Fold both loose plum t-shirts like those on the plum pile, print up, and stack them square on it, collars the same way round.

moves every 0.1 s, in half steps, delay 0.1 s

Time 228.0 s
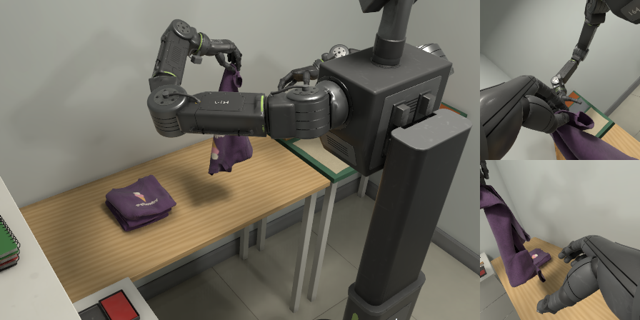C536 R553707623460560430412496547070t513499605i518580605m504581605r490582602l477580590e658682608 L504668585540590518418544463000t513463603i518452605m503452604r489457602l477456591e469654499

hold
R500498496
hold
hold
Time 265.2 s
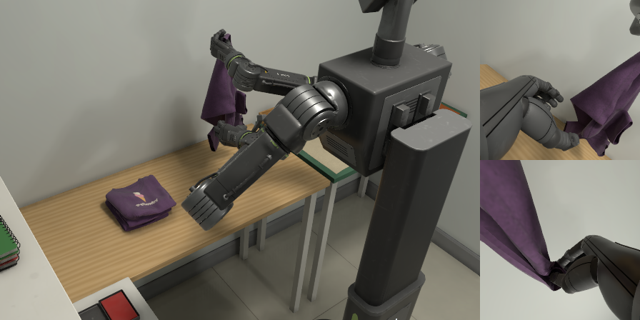C536 R497664629517473595402500517000t515537603i516549606m503547605r490541602l477543592e585688593 L505715582509534594599504489052t512493604i518428605m503428605r490428602l477426591e491698471

R499498498510510497500e486476507 L535506516509466496500t500499500r500501500e600578536
R501498497509508500500 L532506516507468496500i500501500m500501500e603570532
R501498497509508500500e487478506 L528506515506472495500e599558530
L520504510505480496500e573538522
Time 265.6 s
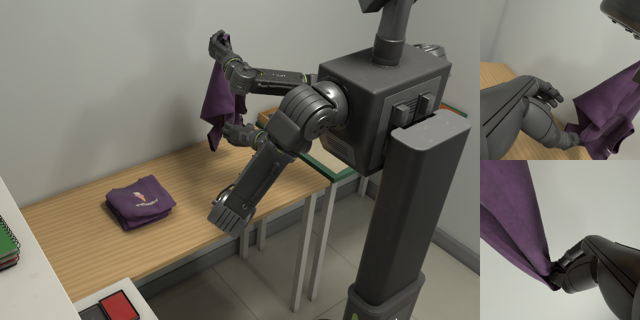C536 R496664629521468593402500522000t515537603i516549606m503547605r490541602l477543592e583684594 L509716584494530595600502505051t513492604i518429605m503429605r490429602l477427592e506710476

L512502505504488498500
L507500501
hold
hold
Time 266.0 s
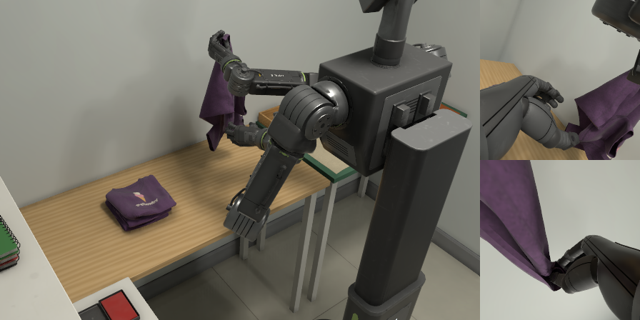C536 R496664629523466591403500524000t515537603i516549606m503547605r490541602l477543592e582682594 L511716586486528595599500514050t513492604i518429605m503429605r490429602l477427592e515715478

hold
hold
R504498500
hold
R505498502
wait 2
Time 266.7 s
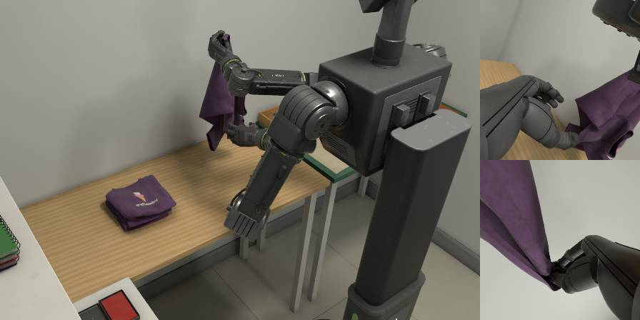C536 R496664629523466591403500524000t515537603i516549606m503547605r490541602l477543592e582682594 L511716586486528595599500514050t513492604i518429605m503429605r490429602l477427592e515715479

hold
hold
hold
hold
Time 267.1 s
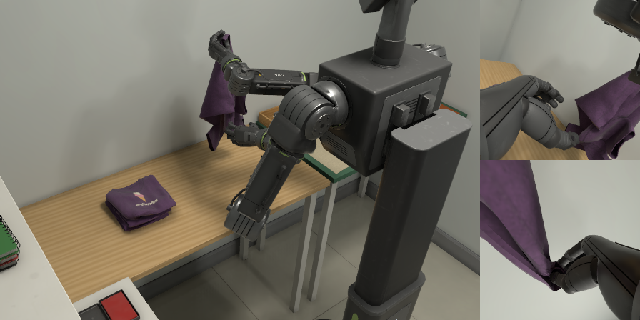C536 R496664629523466591403500524000t515537603i516549606m503547605r490541602l477543592e582682594 L511716586486528595599500514050t513492604i518429605m503429605r490429602l477427592e515715479

hold
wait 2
L504498509501494506500t500502500i500498500m500498500r500498500e524510513
L505498520501488511500i500497500m500497500l500497500e547520524
L505498529502484517500t500504500i500496500m500496500r500496500e567526536
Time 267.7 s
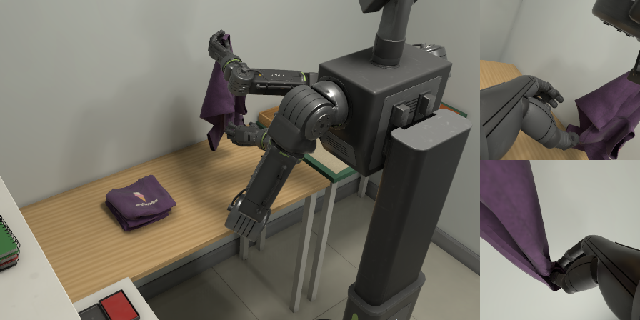C536 R496664629523466591403500524000t515537603i516549606m503547605r490541602l477543592e582682594 L511716586484527595599502516052t513493604i518429605m503428605r490428602l477427592e516716479

L503498534502480519500t500502500i500498500m500498500r500498500l500499500e575524544
L502498537504478522500t500505500i500496500m500496500r500495500l500497499e576520550
L500498540502476523500t500502500i500498500m500498500r500498500l500498499e572514556
L496498542503476525500t500506500i500494500m500494500r500494500l500494498e560508564
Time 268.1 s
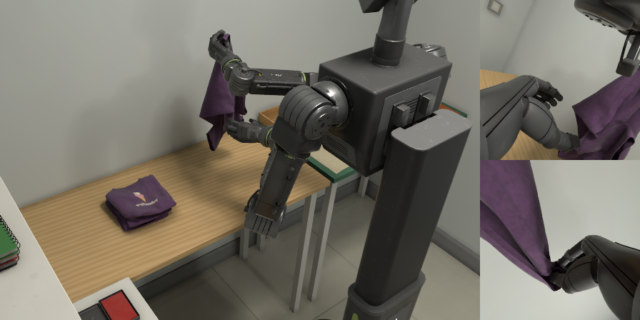C536 R496664629523466591403500524000t515537603i516549606m503547605r490541602l477543592e582682594 L511716591474524593596510525058t512496604i518426605m503425605r490425602l477425591e526719485

L493498546503474525500t500502500i500498500m500498500r500498500l500498499e555502571
L490500547504474527500t500507500i500494500m500494500r500494500l499495498e552498575
L488500548504474527500t500503500i500498500m500498500r500498500l500498499e546492580
L488502548503476525500t500506500i500494500m500493500r500494500l500495498e522486583
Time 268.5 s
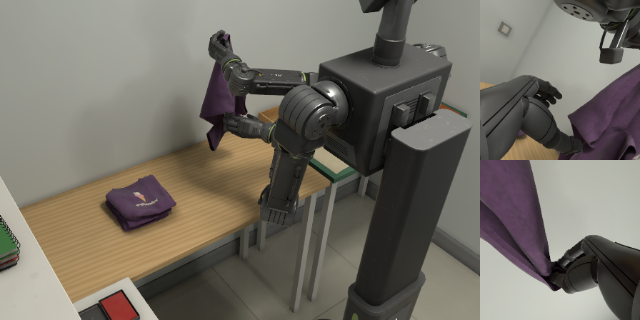C536 R496664629523466591403500524000t515537603i516549606m503547605r490541602l477543592e582682594 L509716599456517588589524540070t512502605i518419605m503420605r490419602l477419589e536720495

L485500547502478523500e497480586
L481500547502484517500e474476579
L475500545e464474569
L471500545e462474559
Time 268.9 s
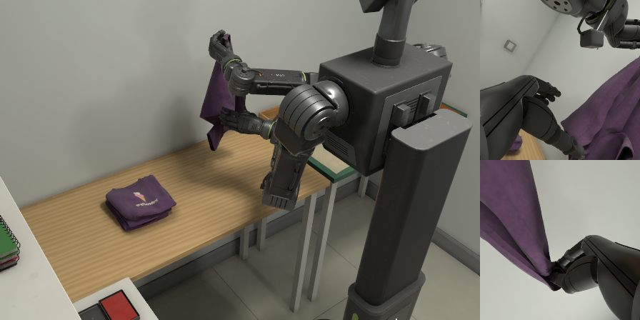C536 R497664629523466591403500524000t515537603i516549606m503547605r490541602l477543592e582682594 L506716607445509583580533550079t512507604i518415605m503414605r490414602l477415587e538718507

L469502542e467474552
L468502540e472474547
L471502536e476476543
L479500526e482482531
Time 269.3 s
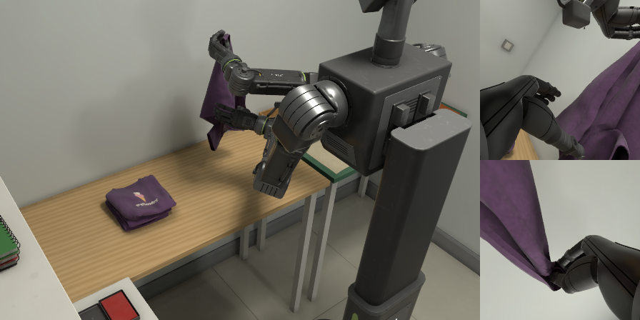C536 R496664629523466591403500524000t515537603i516549606m503547605r490541602l477543592e582682594 L501717613444508582579534550080t512507604i518415605m503414605r490414602l477415587e532714516

hold
hold
hold
hold
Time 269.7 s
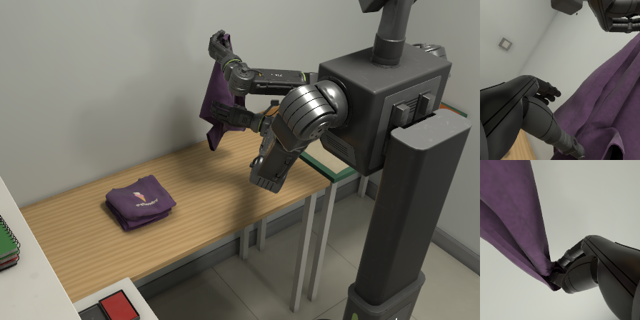C536 R496664629523466591403500524000t515537603i516549606m503547605r490541602l477543592e582683594 L498717616444509582579534550080t512507604i518415605m503414605r490414602l477415587e530712520

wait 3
L501498497
hold
L500498496
hold
hold
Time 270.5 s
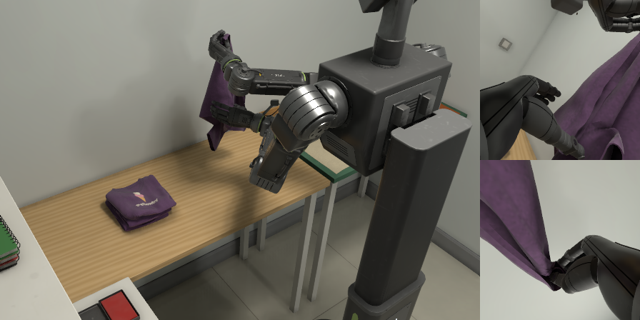C536 R497664629523466591403500524000t515537603i516549606m503547605r490541602l477543592e582683594 L498717616444509582580534550080t512507604i518415605m503414605r490414602l477415587e530712520

hold
L496498502t500499500i500502500m500502500r500501500l500501500
L493498504t500496501i500502501m500501500r500505500l500504502
L487498506t500498500i500502500m500502500r500501500l499500500
L487498504t500496500i500504500m500505500r500504500l499500500e486490511
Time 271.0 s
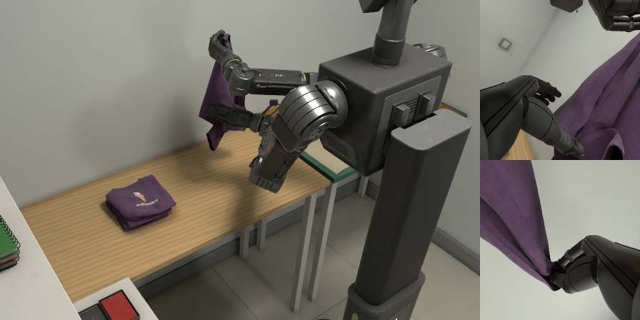C536 R497664629523466591403500524000t515537603i516549606m503547605r490541602l477543592e582683594 L497717617444509582579534550076t512505605i518416606m503415605r490417602l477417588e530712520

L486498503i500502500r500503500l500502501
L487498502t500497500i500501499m500505500r500504500l500503502
L487496500t500497500i500502498m500505500r500504500l500505502
L486498498t500496500i500502498m500505500r500504500l500503501
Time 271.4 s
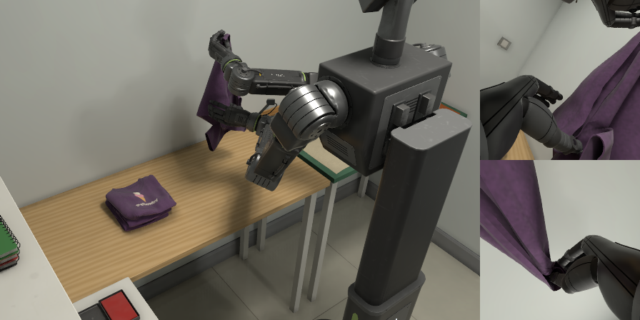C536 R496664629523466591403500524000t515537603i516549606m503547605r490541602l477543592e582682594 L495717618444509582579534550067t512501605i518422607m503420605r490420602l477419589e528711521

L487498495i500502498m500505500r500504500l500504502e500502500
L488498495t500497500i500504499m500505500r500504500l500503501
L492498493t500497500r500504500
L494498492t500497500e505504497
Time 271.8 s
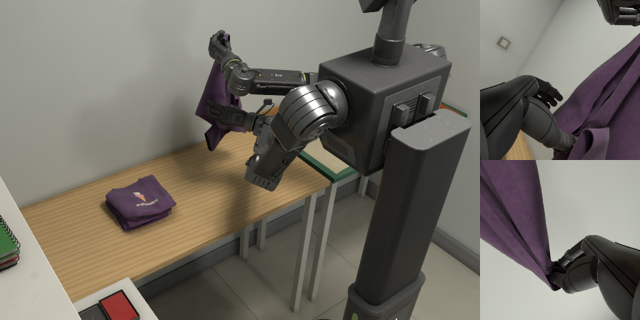C536 R496664629523466591403500524000t515537603i516549606m503547605r490541602l477543592e582683594 L493717617444509582580534550058t512497605i518426606m503427605r490425602l477425592e527711520

Lt500497500r500502500e508502498
Li500501500m500501500r500504500l500504500
Lt500491500i500505500m500504500r500506500l500506500
Lt500500499i500500499m500501500r500501500l500501500
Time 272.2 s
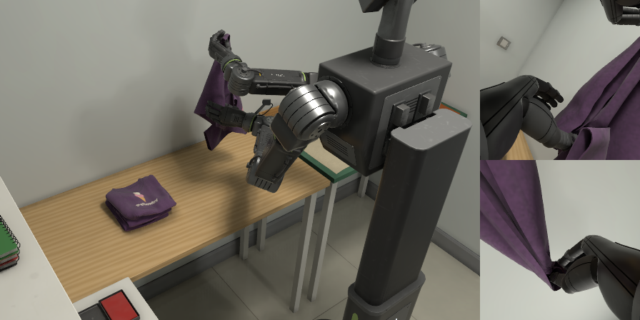C536 R496664629523466591403500524000t515537603i516549606m503547605r490541602l477543592e582682594 L492717617444509582580534550053t512494605i517429606m503428605r490429602l477428592e528711519

L501498497t501492500i500504500m500503500r500504500l500503500
Lt500503500i500497500m500498500r500496500l500497500
Lr500497500l500497500
hold
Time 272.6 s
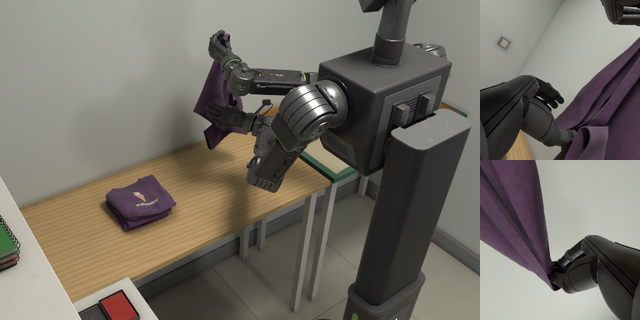C536 R496664629523466591403500524000t515537603i516549606m503547605r490541602l477543592e582682594 L492717617444509582580534550047t513490605i517430605m503430605r490431602l477430592e528711519

hold
Ll500499500
hold
hold
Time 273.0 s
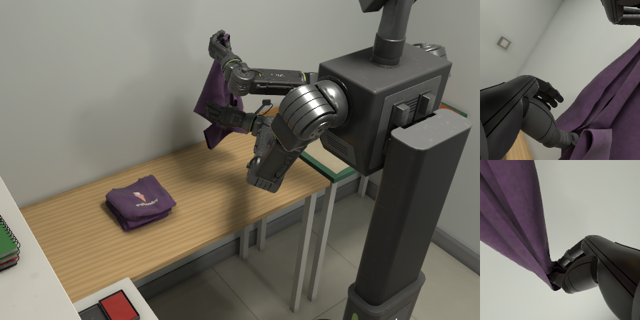C536 R496664629523466591403500524000t515537603i516549606m503547605r490541602l477543592e582682594 L492717616444509582580534550052t512493605i517428605m503428605r490428602l477426592e528712519

Ll500501500
Ll500501500
hold
hold
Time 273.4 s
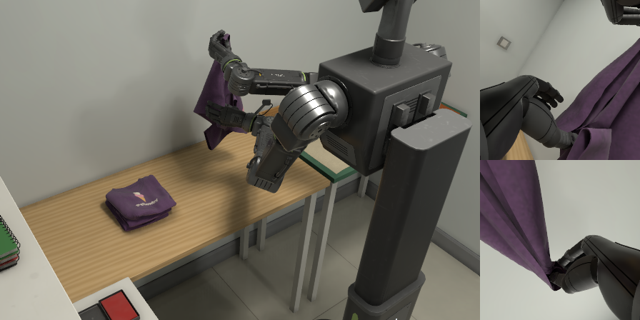C536 R496664629523466591403500524000t515537603i516549606m503547605r490541602l477543592e582682594 L492717616444509582580534550052t512493605i517428605m503428605r490428602l477427592e528711519

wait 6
L503500501r500504500l500503500
L502500504t500495500i500503500m500502500r500506500l500506500
L503500505t500499500i500502500r500502500l500501500
L503500505t500496500i500505500m500505500r500505500l500504500e494492514
L505502506t500496500i500505500m500505500e490490516
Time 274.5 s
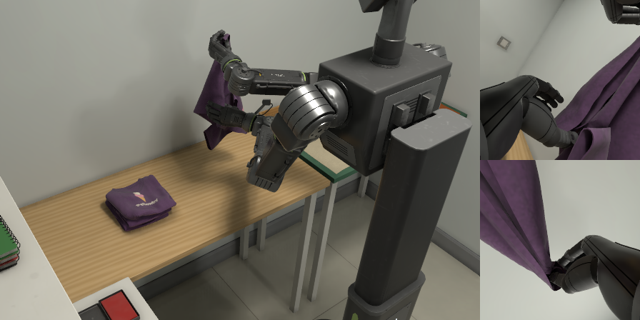C536 R496664629523466591403500524000t515537603i516549606m503547605r490541602l477543592e582682594 L492717617444509582579534550048t513491605i517430605m503430605r490432602l477431592e528711520

L503502505i500505500m500505500r500505500e488490517
L503500505t500496500i500505500m500505500r500504500l499503500e492490515
L503500505t500496500i500505500m500505500r500505500l499503500e495492513
L504502505t500496500i500505500m500505500l500503500e497492512
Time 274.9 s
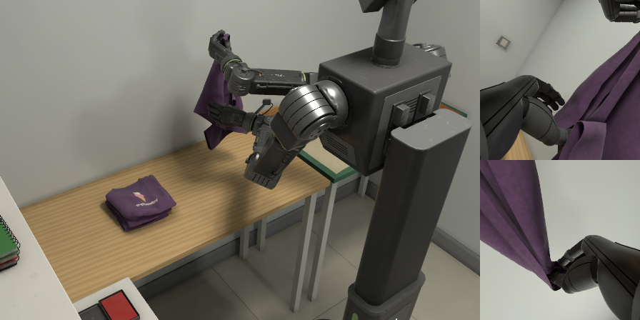C536 R496664629523466591403500524000t515537603i516549606m503547605r490541602l477543592e582682594 L492717618444509582579534550039t513487605i517436605m503435605r490437602l477434592e527710522

Lt500495500i500505500m500505500r500505500l500504500e495492513
L506500504t500495500i500505500m500505500l500504500
L505500502501500502500t500495500i500506500m500505500r500505500l500504500
L506502504t500495500m500505500l500504500
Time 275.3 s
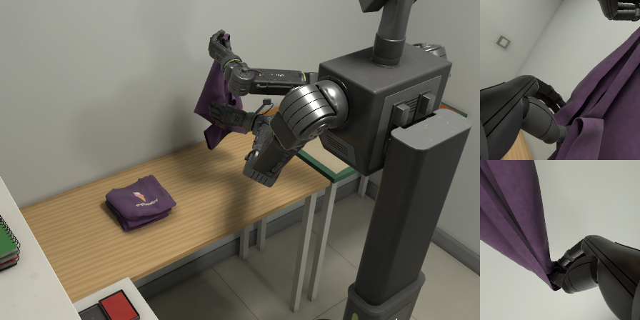C536 R497664629523466591403500524000t515537603i516549606m503547605r490541602l477543592e582682594 L492718619444509582579534550028t513482605i517442605m503441605r490442602l477438592e526709523

Lt500494500i500506500m500505500r500505500l500505500
L504500503t500494500m500505500l500505500
L504500503t500495500i500506500m500506500r500505500l500506500
L505500502t500494500l500506500
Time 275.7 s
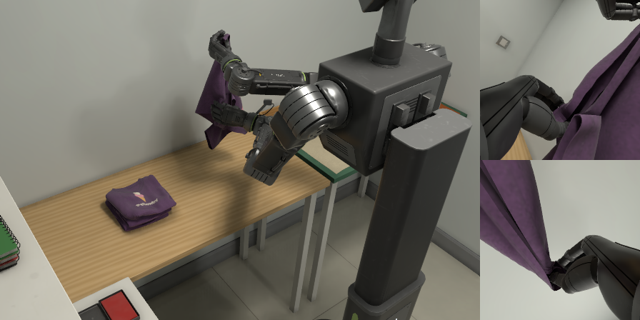C536 R496664629523466591403500524000t515537603i516549606m503547605r490541602l477543592e582682594 L493718620444508582579534550015t513476605i517448606m503447606r490447602l477444592e527708524

L505500502t500493498i500504499m500502499r500507500l500509500
Lt501485495i500508497m500504498r500507500l500508500
L504500500t502479491i499512495m500506497r500507500l500507500
hold
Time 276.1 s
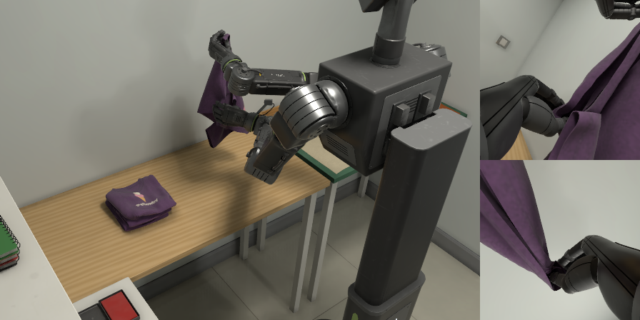C536 R496664629523466591403500524000t515537603i516549606m503547605r490541602l477543592e582682594 L494719621444508582579534550003t513468604i517453605m503452605r490454603l477453592e528708525

hold
L504498498
hold
hold
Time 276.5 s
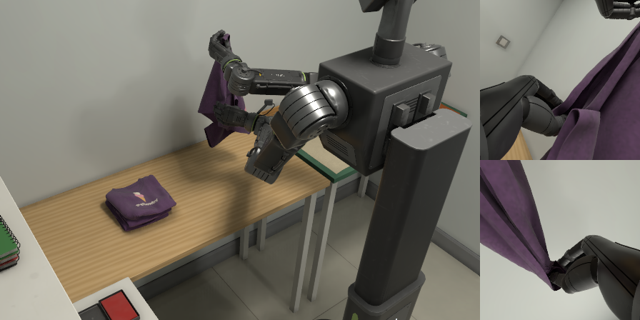C536 R496664629523466591403500524000t515537603i516549606m503547605r490541602l477543592e582682594 L494719621444508582579534550000t513466603i516453605m503454604r490458603l477456592e528708525

hold
hold
hold
hold
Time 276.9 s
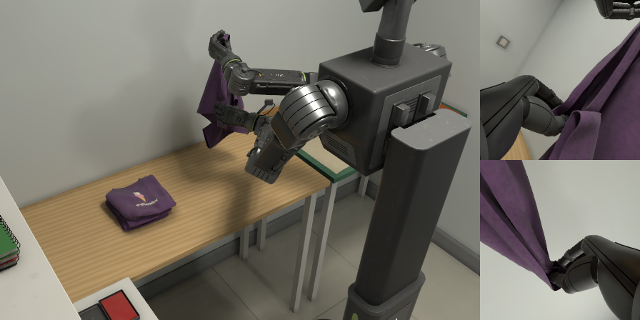C536 R496664629523466591403500524000t515537603i516549606m503547605r490541602l477543592e582682594 L494719621444508582579534550000t513466603i516453605m503454604r490458603l477456592e528708525

hold
hold
hold
hold
